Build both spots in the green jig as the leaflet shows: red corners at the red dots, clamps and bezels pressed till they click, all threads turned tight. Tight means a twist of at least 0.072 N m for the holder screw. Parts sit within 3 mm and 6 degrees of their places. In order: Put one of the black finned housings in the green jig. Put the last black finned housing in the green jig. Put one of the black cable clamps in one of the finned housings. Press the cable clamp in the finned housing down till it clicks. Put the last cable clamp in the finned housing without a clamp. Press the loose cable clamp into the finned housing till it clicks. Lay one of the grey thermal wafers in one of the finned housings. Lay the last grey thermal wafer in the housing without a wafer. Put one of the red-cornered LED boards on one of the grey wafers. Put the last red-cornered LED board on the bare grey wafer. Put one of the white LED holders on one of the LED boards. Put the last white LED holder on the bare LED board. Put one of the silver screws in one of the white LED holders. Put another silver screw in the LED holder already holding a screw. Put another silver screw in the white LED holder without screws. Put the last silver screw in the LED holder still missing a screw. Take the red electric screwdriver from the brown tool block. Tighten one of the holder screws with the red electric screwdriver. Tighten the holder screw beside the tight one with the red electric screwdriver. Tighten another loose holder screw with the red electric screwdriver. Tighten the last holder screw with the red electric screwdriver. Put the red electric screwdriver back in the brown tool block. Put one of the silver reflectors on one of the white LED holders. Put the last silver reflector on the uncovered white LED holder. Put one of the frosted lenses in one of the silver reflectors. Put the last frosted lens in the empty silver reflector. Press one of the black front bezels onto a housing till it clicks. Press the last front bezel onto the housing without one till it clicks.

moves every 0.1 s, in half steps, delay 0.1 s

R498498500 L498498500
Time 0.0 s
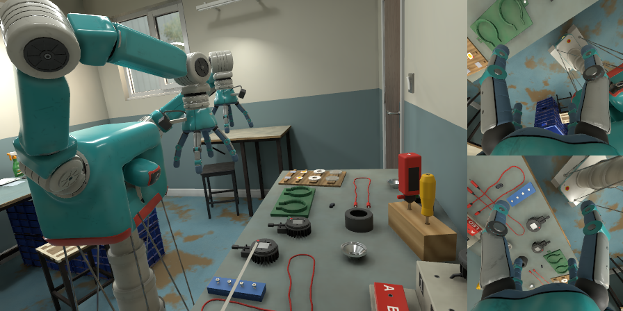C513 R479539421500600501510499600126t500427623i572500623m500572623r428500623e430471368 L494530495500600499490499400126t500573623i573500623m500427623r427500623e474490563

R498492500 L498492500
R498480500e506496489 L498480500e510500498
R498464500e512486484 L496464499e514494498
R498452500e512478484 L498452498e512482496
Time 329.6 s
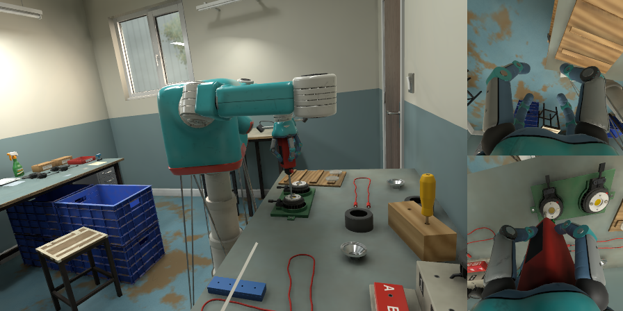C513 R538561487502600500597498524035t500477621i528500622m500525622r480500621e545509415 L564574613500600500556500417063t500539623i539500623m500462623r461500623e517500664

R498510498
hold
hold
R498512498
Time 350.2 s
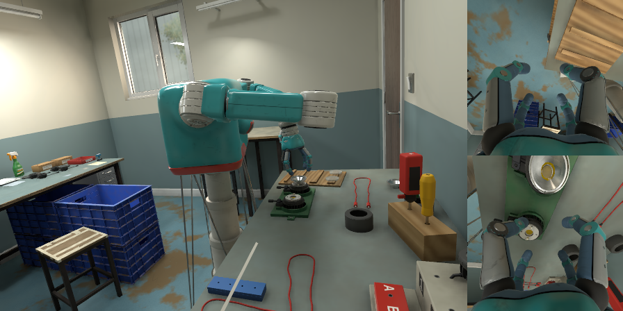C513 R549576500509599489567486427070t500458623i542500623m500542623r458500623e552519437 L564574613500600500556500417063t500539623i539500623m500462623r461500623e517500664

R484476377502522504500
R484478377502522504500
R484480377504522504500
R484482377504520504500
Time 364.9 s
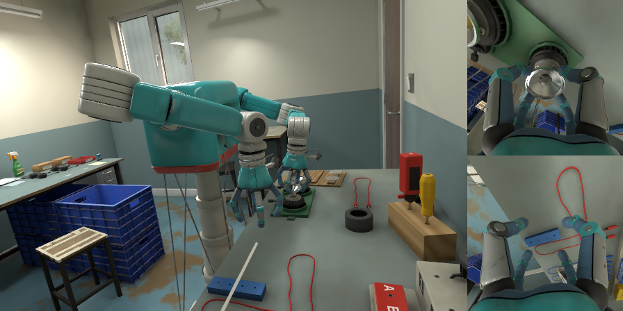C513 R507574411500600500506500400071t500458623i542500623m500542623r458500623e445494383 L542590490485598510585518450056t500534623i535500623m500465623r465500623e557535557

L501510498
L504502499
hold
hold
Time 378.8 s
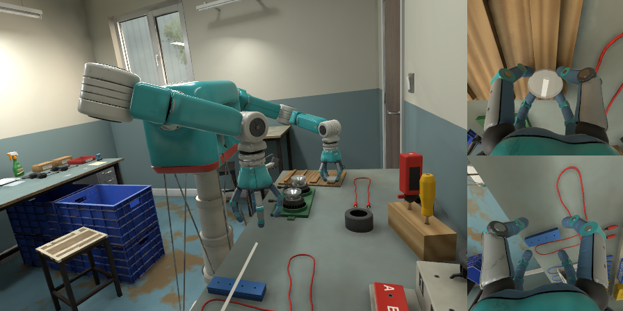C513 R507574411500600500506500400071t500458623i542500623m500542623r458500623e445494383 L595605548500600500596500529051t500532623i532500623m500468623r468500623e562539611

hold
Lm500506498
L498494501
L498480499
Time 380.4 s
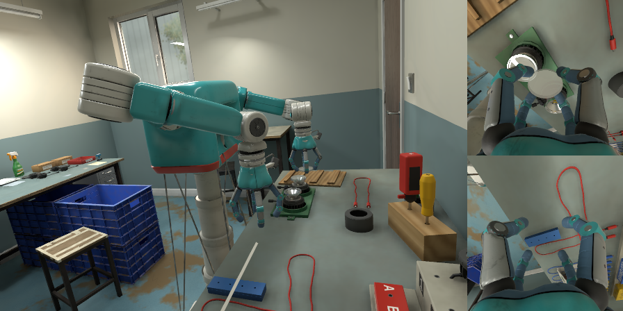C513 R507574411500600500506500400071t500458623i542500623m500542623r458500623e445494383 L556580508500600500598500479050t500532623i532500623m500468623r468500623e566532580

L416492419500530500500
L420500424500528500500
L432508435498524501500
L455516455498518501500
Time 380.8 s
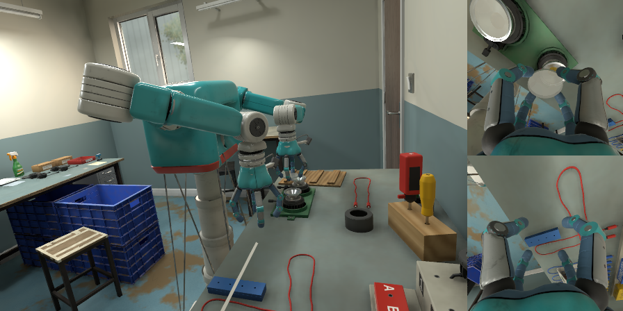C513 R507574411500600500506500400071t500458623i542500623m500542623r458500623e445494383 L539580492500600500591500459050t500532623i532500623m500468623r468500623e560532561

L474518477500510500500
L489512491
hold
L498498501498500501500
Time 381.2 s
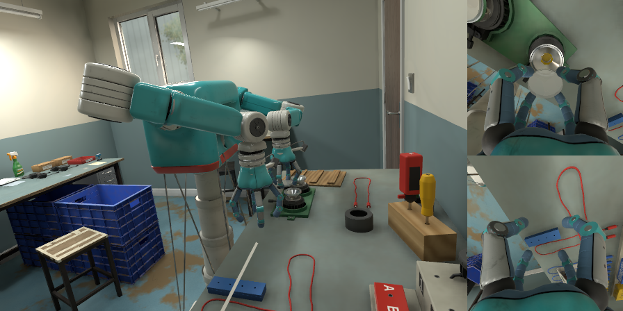C513 R507574411500600500506500400071t500458623i542500623m500542623r458500623e445494383 L536583489500600500590500455050t500532623i532500623m500468623r468500623e558533557

hold
hold
hold
L516508505
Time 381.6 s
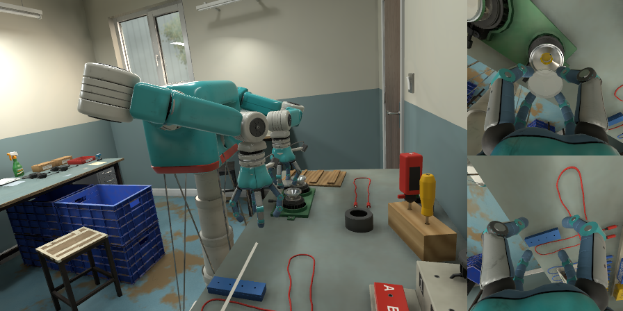C513 R507574411500600500506500400071t500458623i542500623m500542623r458500623e445494383 L536583489500600500589500455050t500532623i532500623m500468623r468500623e558533558

L532520509501500502500
L530522508
L518520505
L507518502
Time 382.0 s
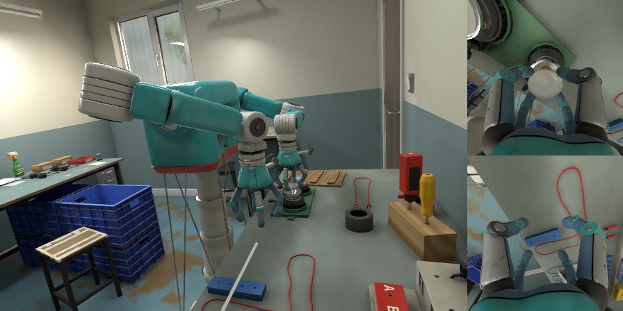C513 R507574411500600500506500400071t500458623i542500623m500542623r458500623e445494383 L541587490499600500589501455050t500532623i532500623m500468623r468500623e559534560

L502516501
hold
L498500501
hold
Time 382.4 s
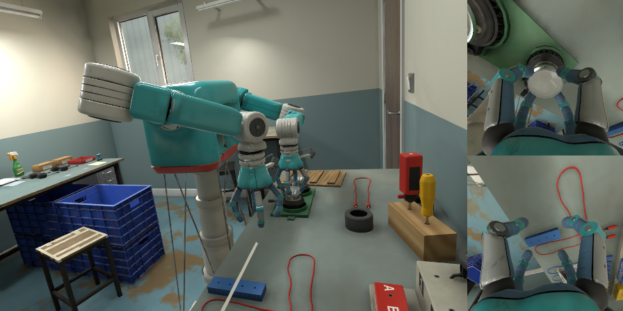C513 R507574411500600500506500400071t500458623i542500623m500542623r458500623e445494383 L542590490499600500590501455050t500532623i532500623m500468623r468500623e558536561

Lt500497500i495500499m500505499r505500499
Lt500499500i498500500m500502500r502500500
Lt500501500i501500500m500499500r499500500
Lt500502500i502500500m500498500r498500500
Lt500503500i504500500m500497500r496500500
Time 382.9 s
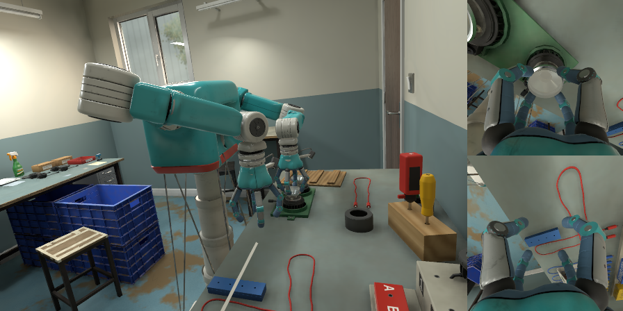C513 R507574411500600500506500400071t500458623i542500623m500542623r458500623e445494383 L542590490499600500589501455053t500533623i533500623m500467623r467500623e558536561

Lt500505500i505500500m500496500r495500500
Lm500495500
Li503500500
Li502500500
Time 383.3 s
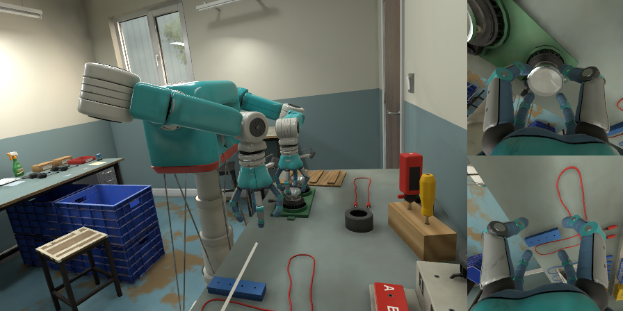C513 R507574411500600500506500400071t500458623i542500623m500542623r458500623e445494383 L542590490499600500589501455061t500538623i537500623m500463623r463500623e558536561

hold
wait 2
R511500507t500492500i508500500m500509500r491500500 L499482504
R525502513500502500500t500490500i510500500m500510500r490500500 L502466514
R547504523r491500500 L510458541
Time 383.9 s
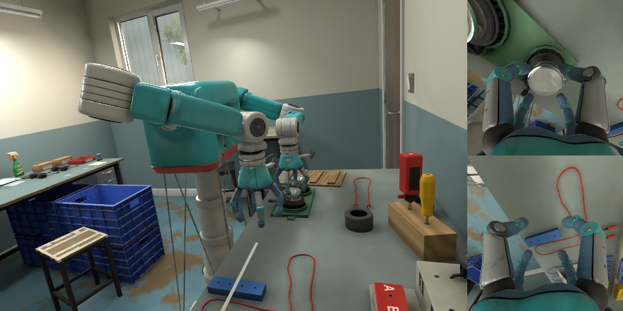C513 R508575412500600500506500400078t500454623i545500624m500545623r455500623e448496382 L542588491499600500589501455063t500538623i538500623m500462623r462500623e560534562

R564506532500504500500 L515456569502500499500
R582510544500506500500 L521456594e530494585
R597510550499506498500 L523460608e529492602
R602512554499506498500 L523466616e525488614
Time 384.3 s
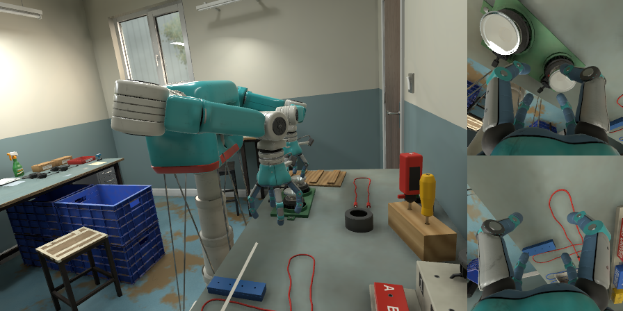C513 R524577420500600500502500400090t500448623i552500623m500551623r448500623e467507383 L546579507500600500590500455063t500538623i538500623m500462623r462500623e566532579

R604512554499506498500 L524470618
R602514552500506500500 L523472616
R599514551500506500500 L523476616
R600514553499506498500 L524478618
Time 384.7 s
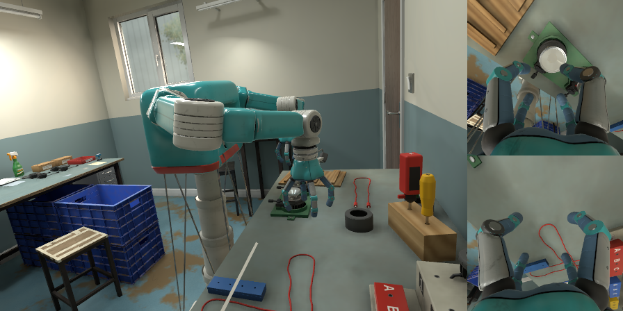C513 R547580431499600501498501400090t500448623i552500623m500552623r448500623e490516392 L551573532500600500589500455063t500538623i538500623m500462623r462500623e567528606

R602516552499506498500 L524480620
R599520551499506498500 L524484618
R597526550499506498500 L524486618
R585530545499504498500 L524488618
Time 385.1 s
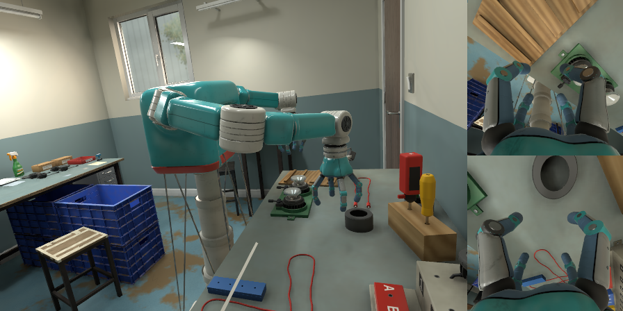C513 R566584441499600500493500400090t500448623i552500623m500552623r448500623e505520403 L556570555500600500589500455063t500538623i538500623m500462623r462500623e562522627

R570532537499504498500 L524490618
R544530522 L524494618
R522526510 L523498616
R507514502 L520506607
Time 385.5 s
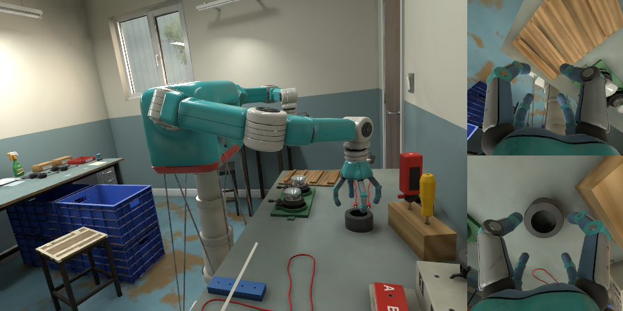C513 R582592449499600500490500400090t500448623i552500623m500552623r448500623e517525420 L562568584500600500589500455063t500538623i538500623m500462623r462500623e541507655

L517512591
L512518559
L507520531
L502514514
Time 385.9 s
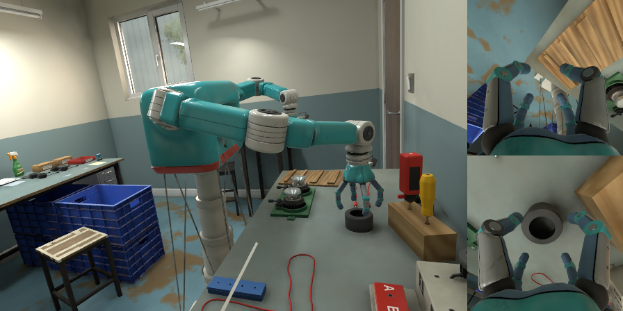C513 R582593450500600500490500400090t500448623i552500623m500552623r448500623e517526420 L566571600500600501589500455063t500538623i538500623m500462623r462500623e531500661

R498498501
L498498501
hold
hold
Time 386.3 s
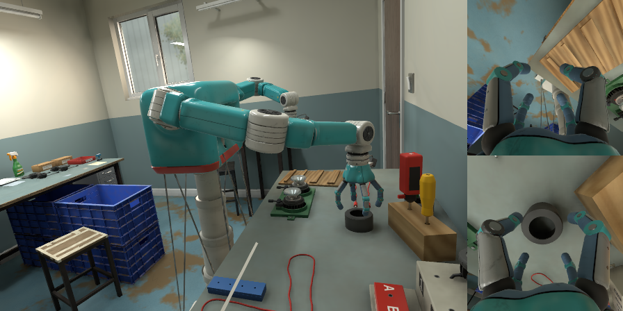C513 R582594449500600500490500400090t500448623i552500623m500552623r448500623e517526420 L566573602500600501589500455063t500538623i538500623m500462623r462500623e531500661

hold
R498508507
R500520513
R500534513
R499540509
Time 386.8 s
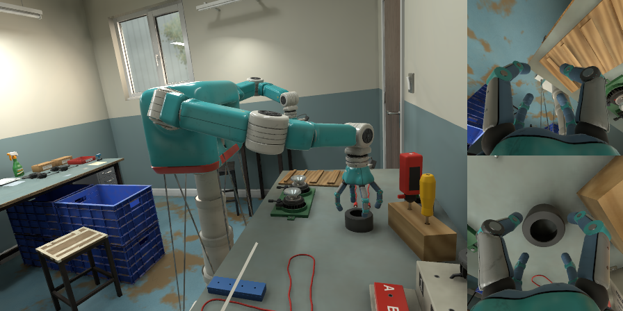C513 R582597451500600500490500400090t500448623i552500623m500552623r448500623e518528422 L566573602500600501589500455063t500538623i538500623m500462623r462500623e531500661

R497536503
R498526501
hold
R500502500
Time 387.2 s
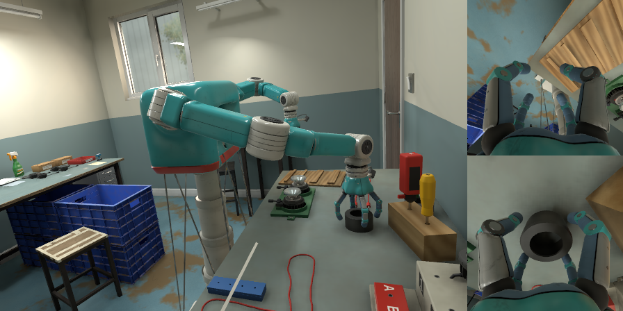C513 R582604452500600500490500400090t500448623i552500623m500552623r448500623e518531424 L566573602500600501589500455063t500538623i538500623m500462623r462500623e531500661

hold
Rt500507500i496500500m500494500r505500500
hold
Ri496500500
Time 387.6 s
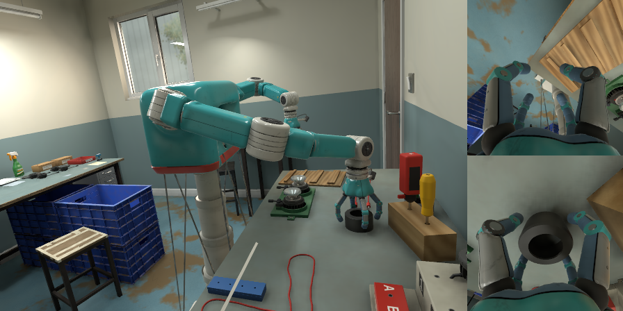C513 R582605452500600500490500400082t500453623i550500623m500548623r451500623e518531424 L566573602500600501589500455063t500538623i538500623m500462623r462500623e531500661

Ri495500500m500495500r505500500
Rt500504500m500495500r505500500
Rt500504500i495500500m500495500r505500500
Rt500505500i495500500m500499500r505500500
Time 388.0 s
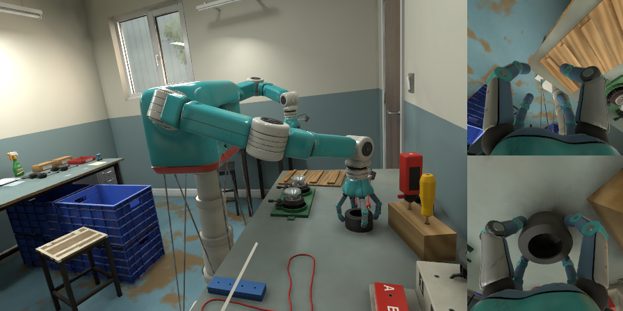C513 R582604452500600500490500400075t500456623i545500623m500544623r456500623e518531424 L566573602500600501589500455063t500538623i538500623m500462623r462500623e531500661

Rt500499500i495500500r500500499
Rt500505499i492500499m500491499r508500499
Rt500517496i476500494m500474494r525500494
Rt500529491i462500486m500460486r539500486
Rt500531490i459500483m500458483r542500483
hold
Ri460500484
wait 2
R495484504
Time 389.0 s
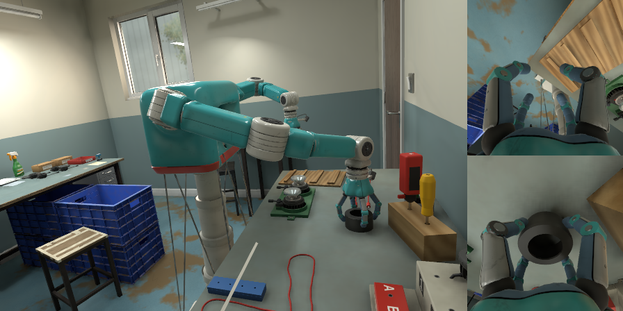C513 R582605452500600500490500400071t500458623i542500623m500542623r458500623e518531424 L566573602500600501589500455063t500538623i538500623m500462623r462500623e531500661

R490468507500496500500
R476454516500486500500
R456446528500478500500
R440440542500468500500
